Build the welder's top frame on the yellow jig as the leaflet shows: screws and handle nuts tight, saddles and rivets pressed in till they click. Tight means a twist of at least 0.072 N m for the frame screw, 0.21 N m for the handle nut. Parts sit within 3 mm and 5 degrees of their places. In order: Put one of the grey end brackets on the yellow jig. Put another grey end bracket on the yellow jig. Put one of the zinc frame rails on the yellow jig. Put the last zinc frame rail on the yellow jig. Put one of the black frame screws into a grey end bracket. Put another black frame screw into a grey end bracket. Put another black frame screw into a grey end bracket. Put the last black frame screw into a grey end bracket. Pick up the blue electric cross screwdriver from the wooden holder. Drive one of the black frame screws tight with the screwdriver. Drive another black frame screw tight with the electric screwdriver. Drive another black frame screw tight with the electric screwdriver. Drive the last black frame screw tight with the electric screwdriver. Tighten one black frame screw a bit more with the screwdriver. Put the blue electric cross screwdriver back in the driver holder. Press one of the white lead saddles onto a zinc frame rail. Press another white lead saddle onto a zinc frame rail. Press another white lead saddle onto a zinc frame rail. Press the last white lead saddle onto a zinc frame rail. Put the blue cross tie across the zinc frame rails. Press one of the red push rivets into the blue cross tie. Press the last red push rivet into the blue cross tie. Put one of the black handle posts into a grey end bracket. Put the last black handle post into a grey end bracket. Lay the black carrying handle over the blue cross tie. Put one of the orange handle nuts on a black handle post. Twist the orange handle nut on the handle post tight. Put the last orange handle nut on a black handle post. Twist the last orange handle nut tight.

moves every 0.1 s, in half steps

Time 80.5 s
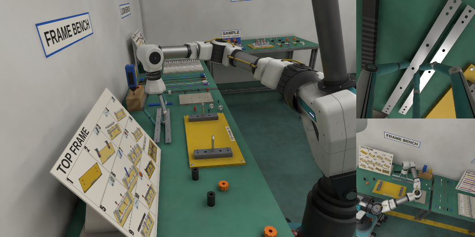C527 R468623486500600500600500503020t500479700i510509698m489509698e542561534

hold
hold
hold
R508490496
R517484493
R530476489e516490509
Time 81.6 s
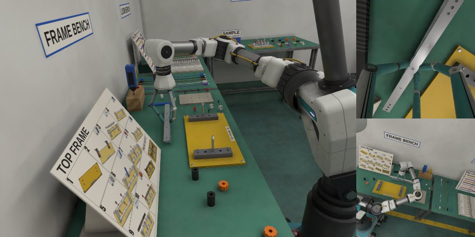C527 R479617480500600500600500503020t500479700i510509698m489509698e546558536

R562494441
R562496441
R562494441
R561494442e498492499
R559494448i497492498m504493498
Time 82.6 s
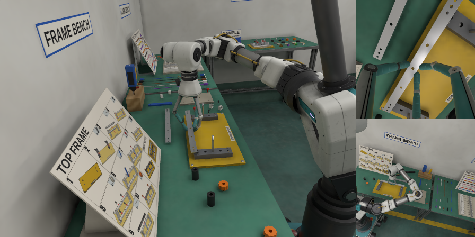C527 R503618460500600500600500503019t500479700i510509698m490509698e545556536

R521502491
R516502492
hold
hold
hold
R503496500
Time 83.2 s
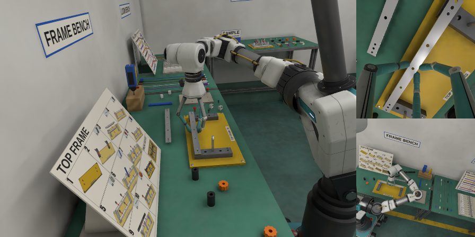C527 R506619459500600500600499503019t500479700i509510698m490509698e546556536

R502496501
hold
hold
R501498498
Ri496493498
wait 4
R504498498
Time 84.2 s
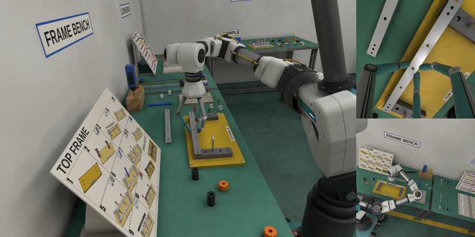C527 R506619459501600500600499503019t500479700i509509698m490509698e546556536

R504500498
R504502498
R502502497
R502502497
hold
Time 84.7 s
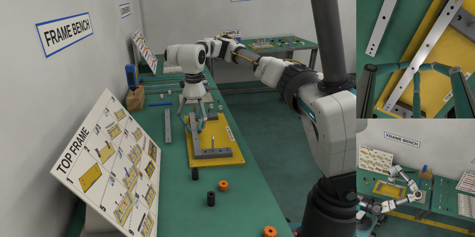C527 R506620459501600500600499503019t500479700i509509698m490509698e546557536

hold
Ri497492498
hold
hold
R501498498
R501500498499500502500
R501500498497498500500
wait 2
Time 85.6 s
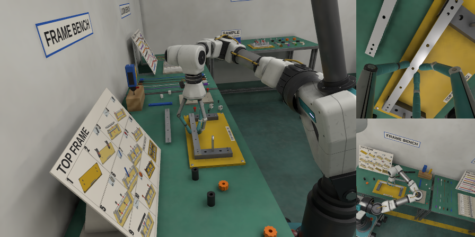C527 R506620459500600499600500504019t500479700i509509698m490509698e547558537

hold
R501498498
R501500498
R500502497497500500500
hold
R501500498
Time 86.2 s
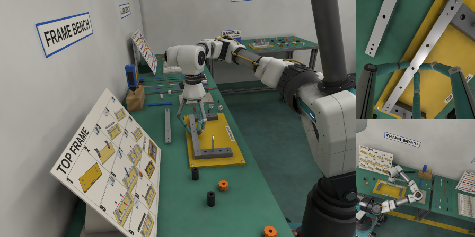C527 R506621459500600498600500504019t500479700i509509698m490509698e547558537

R501500498
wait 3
Rt500505499i498496499m502497499
Rt500499500i500499500m500499500
Ri501500500m499500500
Rt500498500i502501500m498501500
Rt500498500i503501500m498501500
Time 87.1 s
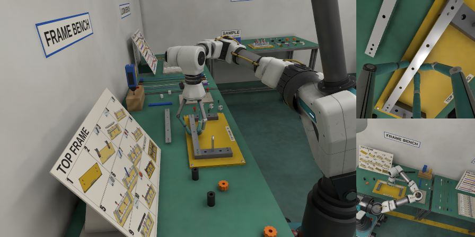C527 R506621459500600498600500504023t500477700i510511698m488511698e547558537

Rt500497500i503501500m497501500
Rt500493500i512504501m489504501
R502498497i512504501m489504501
Rt500497500i510503501m491503501
hold
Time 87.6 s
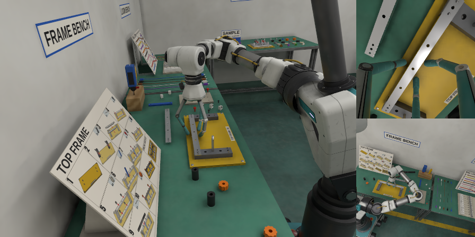C527 R506622459500600498600500504044t500470700i524515699m476515699e547559537

Ri502500501
Rm499500500
Rm499500500
hold
Rm499500500
hold
R501488498
R501468498
R485462514
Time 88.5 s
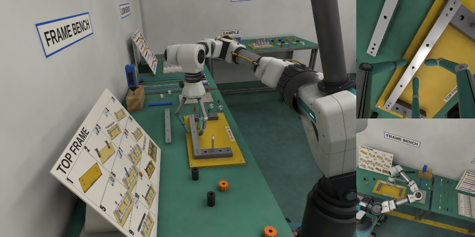C527 R505619459500600497600500504046t500470700i525515700m475515699e547558537

R459474540e516496509
R436490565
R424498579503500500500
R422500582504498501500
R422500582
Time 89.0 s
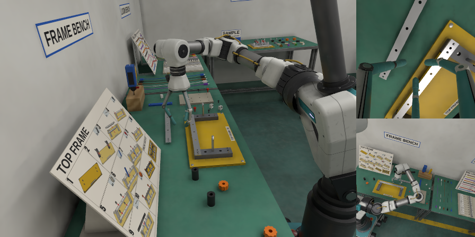C527 R491617475501600498600499505046t500470700i525515700m475515699e550558539

R427502575
R435508567503500502500
R450518553e498506499
R467526536
R483528520
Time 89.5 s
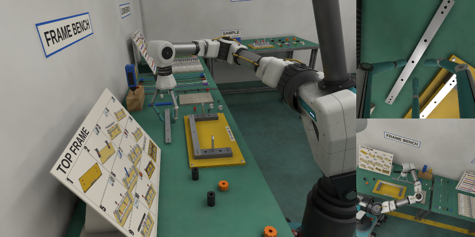C527 R479621488501600500600499505046t500470700i525515700m475515699e550560539

R494526508
R497522500
R501518498
R501514498
hold
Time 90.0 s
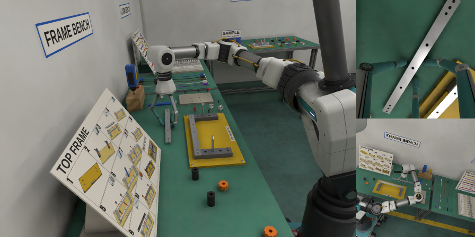C527 R478626489500600500600500505046t500470700i525515700m475515699e550562540

hold
R502498497
Ri501499500
hold
Rt500506500i495497500m505497500
Rt500512500i490494500m509495500
Rt500512500i489494500m510494500
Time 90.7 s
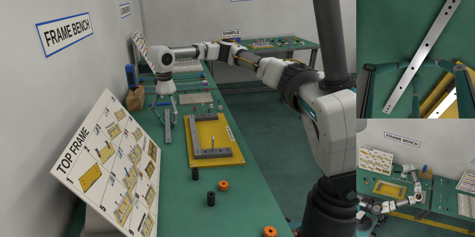C527 R478626489500600500600500505032t500478700i520512700m481511699e550562540

Rt500503499i496497499m503498499
Rt500506497i495497497m506496497
Rt500507497i495495497m507495497
Rt500510497i493494497m508494497
Rm505494499
Ri496494499
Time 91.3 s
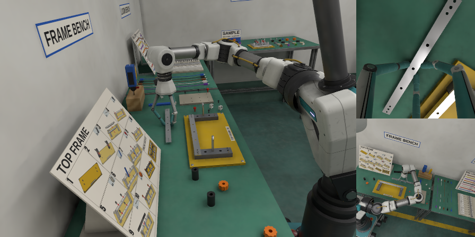C527 R478626489500600500600500505024t500479699i514510698m486510698e550562540

Rt500509498m503494499
Rm503493498
hold
R501494498
R500490497
R500484497i498493498m502493498
R502482497
R502480497
